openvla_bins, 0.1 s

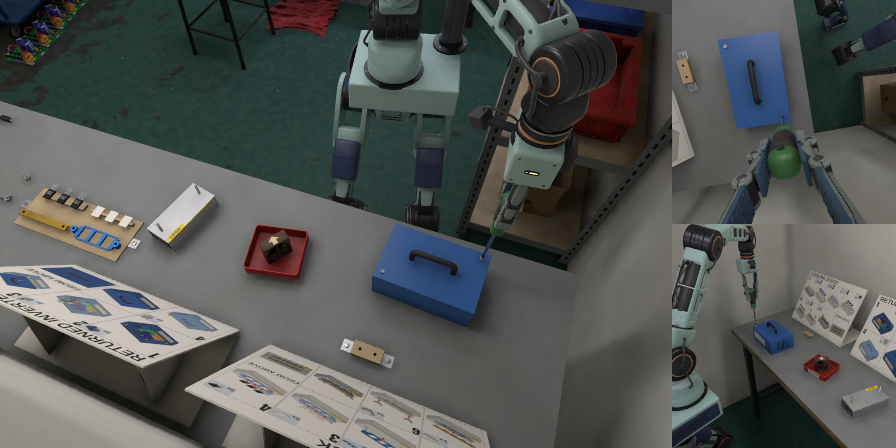R 278 -23 741, 6 54 84, 30 -81 50, 30. Base. Camera 875, -5 -53 -84

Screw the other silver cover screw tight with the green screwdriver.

128 129 128 131 152 164 0 128 128 128
